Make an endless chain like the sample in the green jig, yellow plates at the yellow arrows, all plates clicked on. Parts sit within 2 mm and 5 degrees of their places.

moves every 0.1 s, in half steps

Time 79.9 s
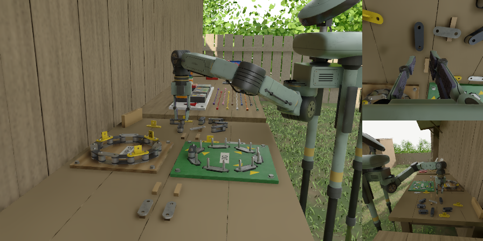C514 R502580594500600500599500489034e557532523

R493528560
R497530530500498500500
R498524510
R498516500
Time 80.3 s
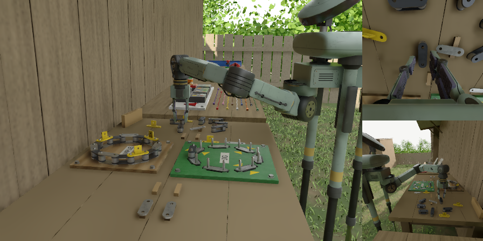C514 R501585602500600499600500490034e552535528

R500510498
hold
R500502500
hold
hold
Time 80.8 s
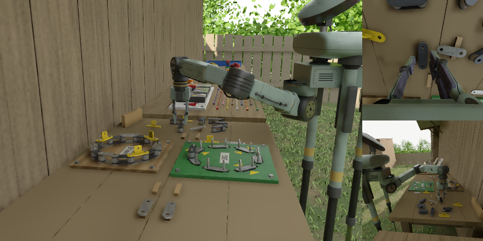C514 R501587602500600500600500490034e552536528

R500512500
R500524500500502500500
R500530500
R500528500
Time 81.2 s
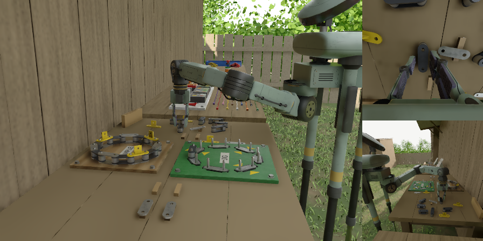C514 R501591602500600500599500489034e551538527

R502520498
R500510500
hold
R500500500
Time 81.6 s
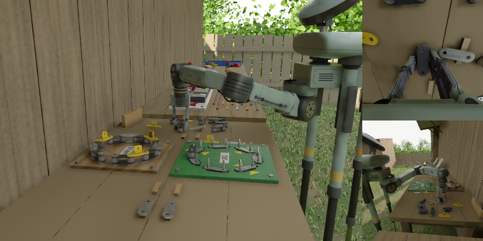C514 R501594602500600500599500489034e551539527

R500500500500500500481
R500500500
hold
hold
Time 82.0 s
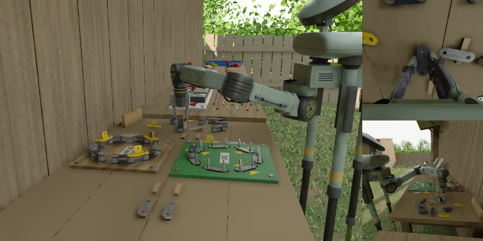C514 R501594602500600500599500489023e551539527

hold
hold
hold
hold
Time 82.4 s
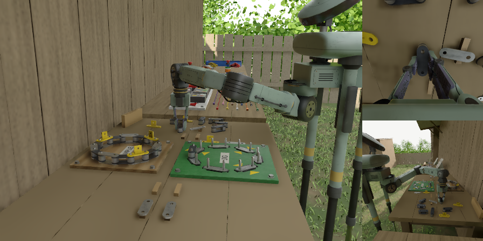C514 R501594602500600500599500489023e551539527

hold
hold
R500478498500496500500
R501454494500494500500
R504430480500488500500
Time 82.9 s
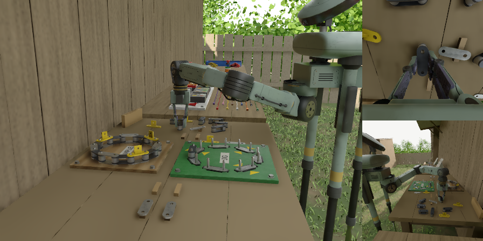C514 R501589601500600500600500492023e552537527

R507418459500482500500
R511428429500480500500
R515446405500478500500
R516472391500476500500
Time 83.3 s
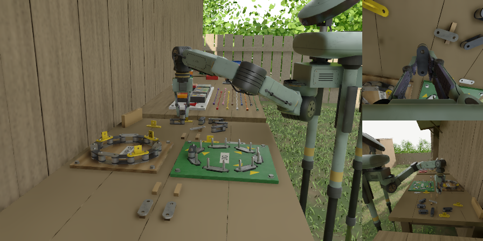C514 R504575587500600500600500507023e561530519

R517488385500476500500
R519498385500478500500
R517500385498478498500
R517500383498478498500
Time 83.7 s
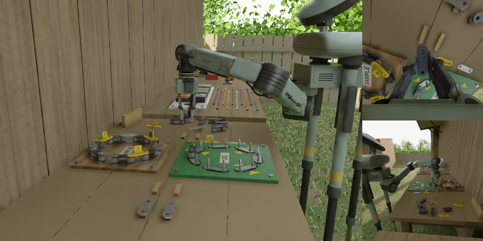C514 R508573562500600500597500524023e576531506

R517500385500478500500
R519500385500478500500
R519498383498476500500
R517498385498476500500
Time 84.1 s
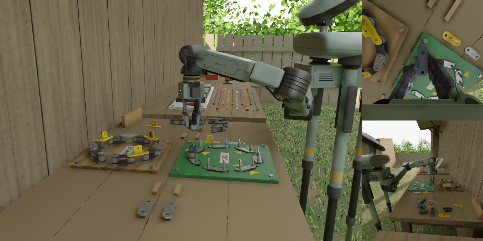C514 R512573536500600501591500540023e591533497

R517498385498478500500
R517500385500478500500
R517500383500478500500
R517500383498476500500
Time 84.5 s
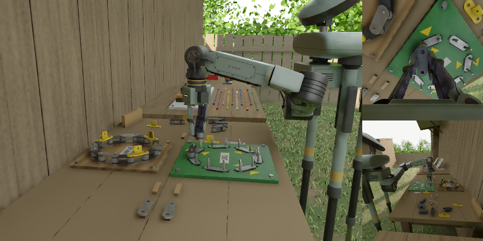C514 R516573511500600501583500555023e601536492

R518502389498478500500
R514508407498482500500
R511516431498486500500
R504522464498490500500
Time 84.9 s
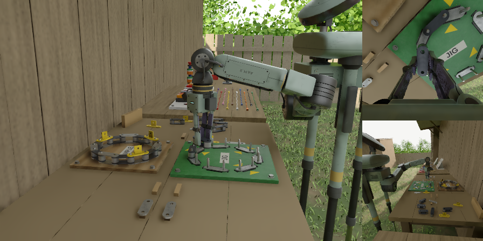C514 R519575491500600500575500567023e606538490

R500522490
R500514502
R500508502
R500504500
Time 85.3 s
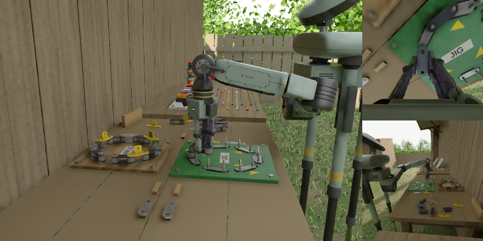C514 R519579490500600500573500568023e607539490

hold
hold
hold
R500504500
R500510500
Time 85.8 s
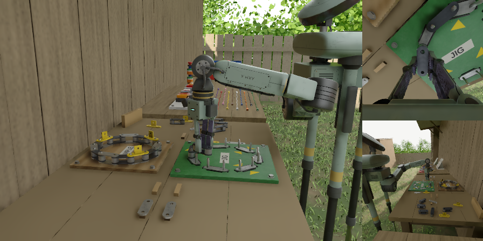C514 R519580489500600500573500568023e607540490

R500514500
R500512500
R500514500
R500514500
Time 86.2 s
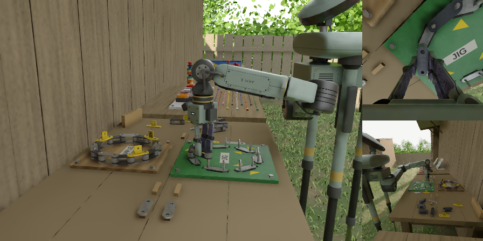C514 R519583489500600500573500568023e607541489

R500520500
R500524500
R500524500
R500520500
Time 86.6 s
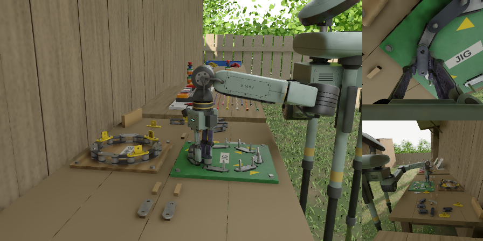C514 R519588489500600500573500568023e608544488

R500514500
R500510500
hold
hold
hold
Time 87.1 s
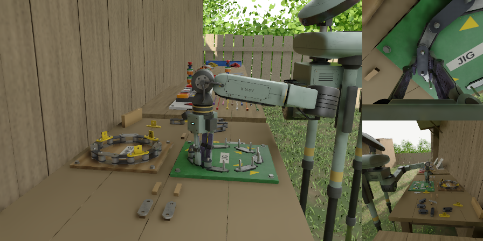C514 R519590489500600500573500568023e608545488

R502502500500500500511
hold
R500500500
hold
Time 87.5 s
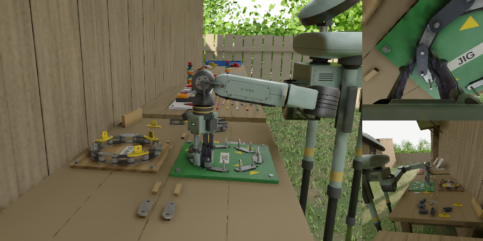C514 R519590489500600500573500568034e608545488

hold
hold
R500480500
R501460504500498500500
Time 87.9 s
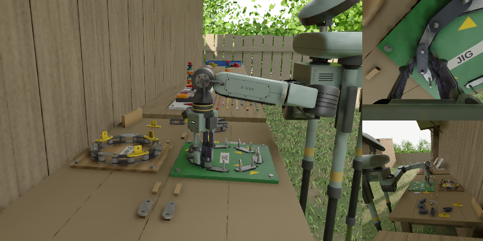C514 R519587490500600500573500568034e608544488

R507450532500488500500
R513456560500474500500
R520470588500466500500
R525490602500464500500
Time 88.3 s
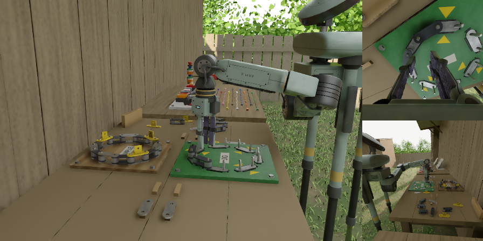C514 R522580504500600500559500581034e609537490

R527498610500464500500
R527500612502462500500
R525500610502464498500
R525500610502464498500e484490507
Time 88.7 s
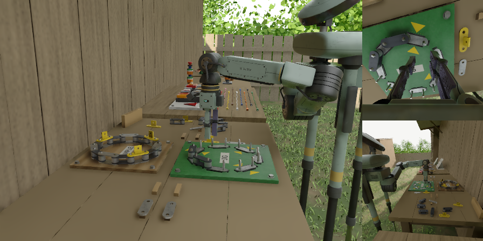C514 R528579528500600499534501594034e610531492

R525500610502464500500e476494507
R527502612502462500500e465498509
R525500612502462500500e457498511
R525500612502464498500e448498515
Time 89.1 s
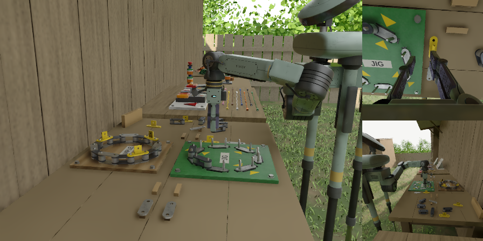C514 R534579552500600499507501600034e604530494

R525500612502462498500e438498519
R525500610502462500500e432504522
R527500612502462500500e420508530
R527500612500462500500e416502539
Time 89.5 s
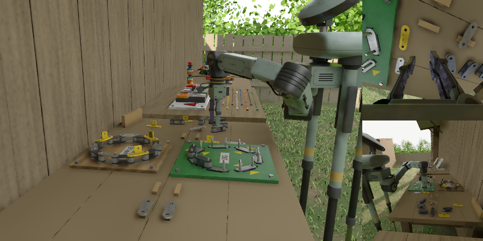C514 R539579577500600500479500598034e589530499

R525502610500464500500e414500549
R524504606502464498500e415504553
R518516584502470498500e429510546
R513528560502476500500e452506534
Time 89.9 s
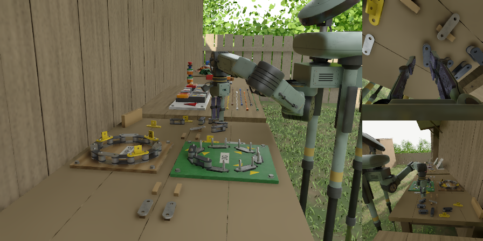C514 R544582597500600499457501590034e571530510

R508528530502486500500
R502522509
R500516500
R498512498
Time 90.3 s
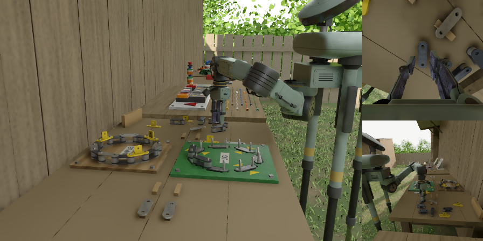C514 R545586599500600500453500588034e568531512

R500506500
R500502500
hold
hold
R500514500
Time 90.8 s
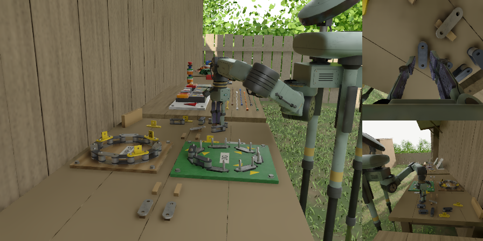C514 R544587599500600500453500588034e568531512

R500528500
R498534502
R498532500
R500522500
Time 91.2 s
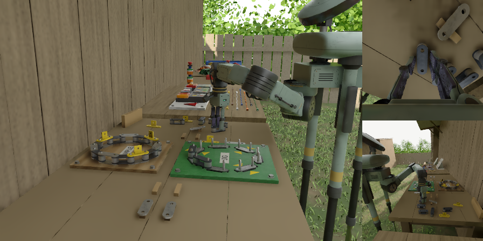C514 R544594599500600500453500588034e567534512

R502512500
R500504500
hold
hold
R500500500500500500481
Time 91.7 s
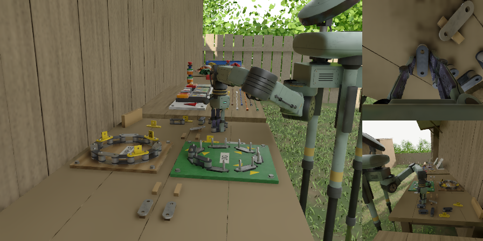C514 R544595599500600500453500588034e566534512

hold
hold
hold
hold
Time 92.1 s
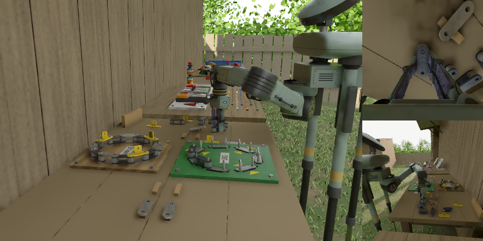C514 R544595599500600500453500588023e566534512

hold
hold
hold
R500500500500500500490
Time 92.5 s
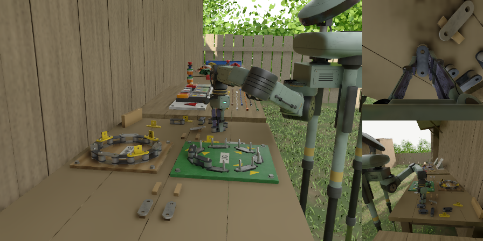C514 R544595599500600500453500588023e566534512

hold
hold
hold
hold
R500478500
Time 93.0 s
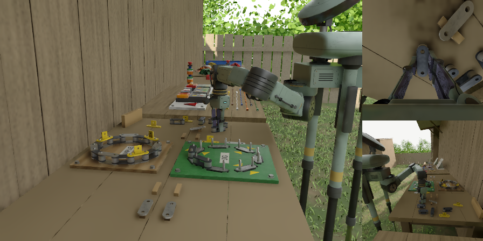C514 R544595599500600500453500588023e566534512

R499452496500502500500
R500426480500506500500
R499412459500508500500e534492477
R498426426500510500500
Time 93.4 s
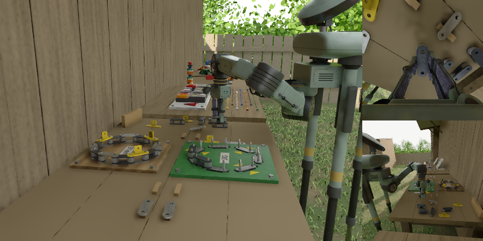C514 R544581595500600500456499590023e571531509

R496452397498512500500
R497476383498512500500
R496492376498512498500e593526440
R496500376498512498500e615496451
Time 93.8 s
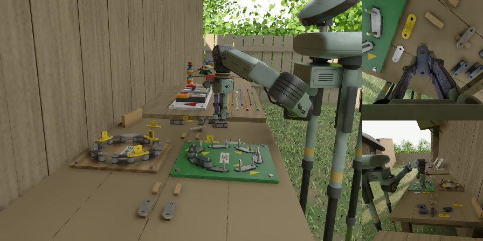C514 R544574571500600501464499593023e588537496

R497500374498512500500e615494462
R498500377498510502500e604498474
R496500376500510500500e593506479
R497500374500512500500e584498490
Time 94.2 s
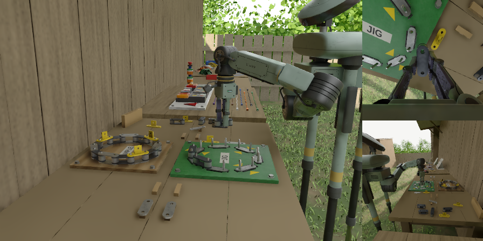C514 R543574544500600501472499596023e611537490

R496500376498512500500e571500493
R496500376498512502500e561490501
R496500376498512502500e549498500
R497500374498512500500e539500500
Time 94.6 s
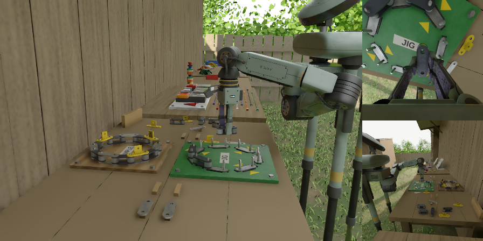C514 R543574517500600501481499598023e625537489

R496500378498512500500e530492504
R497500374498512502500e518496502
R497502381498510502500
R497510401498508500500
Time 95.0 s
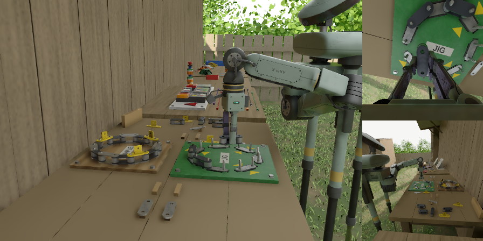C514 R542574491500600501489499599023e629538489

R495518427498508500500
R496522460
R499522487
R498516500
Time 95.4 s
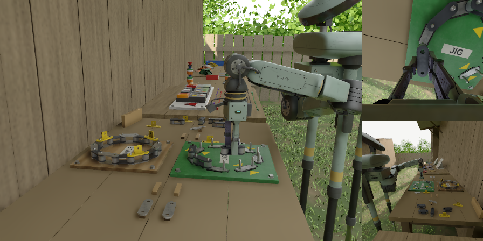C514 R542579480500600500493500600023e629541488

R498512502
hold
hold
hold
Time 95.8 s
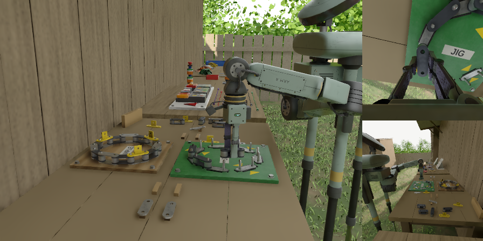C514 R542580480500600500493500600023e629542488

R500504502
R502510502
R502514500
R500512500
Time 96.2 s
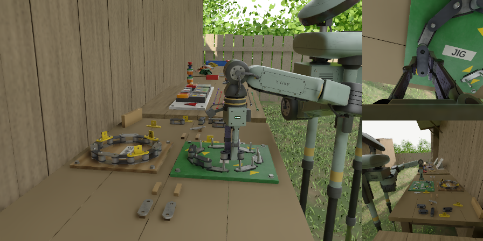C514 R542583481500600500493500600023e629543488

R500514500
R500514500
R500520500
R500524500
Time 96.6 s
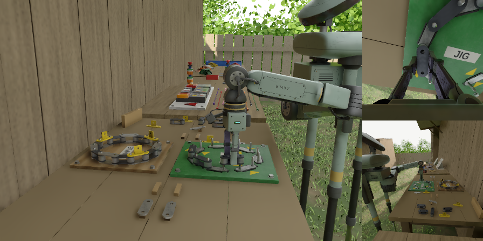C514 R542587481500600500493500600023e630545487

R500524500
R500520500
R500514500
R500508500
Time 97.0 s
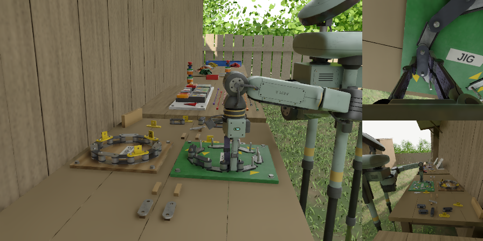C514 R542591481500600500493500600023e630547487

hold
R500502500
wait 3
R500500500500500500511
hold
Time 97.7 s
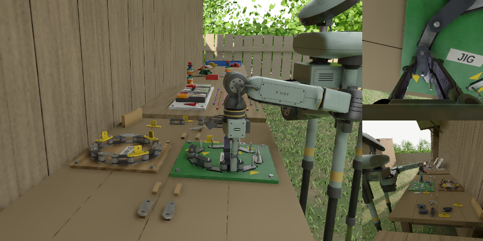C514 R542591481500600500493500600024e630547487

hold
hold
hold
hold
R500478500
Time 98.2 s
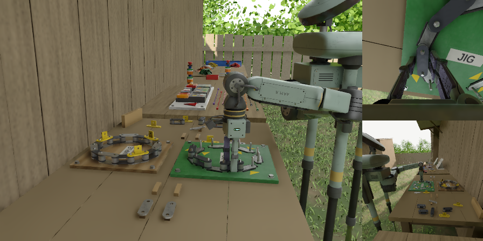C514 R542591481500600500493500600034e630547487

R499458506
R491446533
R482450562500502500500
R474468589
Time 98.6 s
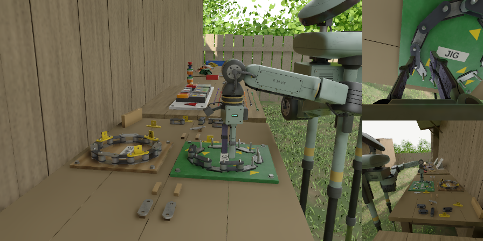C514 R540581487500600500494500600034e628541488

R468488608500502500500
R467500612
R467500616500504500500
R467500614
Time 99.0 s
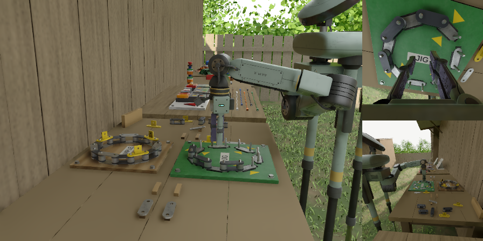C514 R533579512500600499495501600034e618537489

R467500614502502500500
R467502614502502500500
R467500614502504500500
R465500611
